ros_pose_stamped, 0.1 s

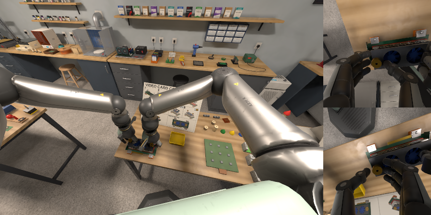R 426 -6 88, 3 3 -100, 56 83 4, 31, tips 0 -25 145, 23 22 146, 0 23 146, -23 22 146. L 473 121 87, 2 3 -100, -56 -82 -3, 31, tips 0 25 145, 23 -23 147, 0 -23 147, -23 -23 146. Base. Head -10 46. Camera 135 -13 699, 68 -12 -72, -17 -98 0
right_pose: {position: {x: 0.4258, y: -0.0063, z: 0.0878}, orientation: {x: 0.295, y: 0.955, z: 0.017, w: 0.008}}
right_gripper: {position: 0.0309}
right_thumb: {thumb_x: 0.0000, thumb_y: -0.0252, thumb_z: 0.1447}
right_index: {index_x: 0.0230, index_y: 0.0224, index_z: 0.1462}
right_middle: {middle_x: 0.0000, middle_y: 0.0235, middle_z: 0.1462}
right_ring: {ring_x: -0.0230, ring_y: 0.0225, ring_z: 0.1462}
left_pose: {position: {x: 0.4734, y: 0.1206, z: 0.0868}, orientation: {x: -0.955, y: 0.296, z: -0.005, w: 0.016}}
left_gripper: {position: 0.0306}
left_thumb: {thumb_x: 0.0000, thumb_y: 0.0248, thumb_z: 0.1448}
left_index: {index_x: 0.0230, index_y: -0.0227, index_z: 0.1466}
left_middle: {middle_x: 0.0000, middle_y: -0.0235, middle_z: 0.1467}
left_ring: {ring_x: -0.0230, ring_y: -0.0226, ring_z: 0.1461}
base: {forward: 0.0000, left: 0.0000, turn_left: 0.000}
head: {pan: -0.174, tilt: 0.804}

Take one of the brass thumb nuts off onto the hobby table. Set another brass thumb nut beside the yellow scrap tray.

right_pose: {position: {x: 0.4241, y: -0.0051, z: 0.0877}, orientation: {x: 0.426, y: 0.905, z: 0.016, w: 0.010}}
right_gripper: {position: 0.0313}
right_thumb: {thumb_x: 0.0000, thumb_y: -0.0253, thumb_z: 0.1446}
right_index: {index_x: 0.0230, index_y: 0.0221, index_z: 0.1462}
right_middle: {middle_x: 0.0000, middle_y: 0.0236, middle_z: 0.1462}
right_ring: {ring_x: -0.0230, ring_y: 0.0226, ring_z: 0.1461}
left_pose: {position: {x: 0.4737, y: 0.1210, z: 0.0869}, orientation: {x: -0.904, y: 0.426, z: -0.007, w: 0.016}}
left_gripper: {position: 0.0307}
left_thumb: {thumb_x: 0.0000, thumb_y: 0.0258, thumb_z: 0.1445}
left_index: {index_x: 0.0230, index_y: -0.0227, index_z: 0.1463}
left_middle: {middle_x: 0.0000, middle_y: -0.0237, middle_z: 0.1468}
left_ring: {ring_x: -0.0230, ring_y: -0.0229, ring_z: 0.1462}
base: {forward: 0.0000, left: -0.0001, turn_left: 0.000}
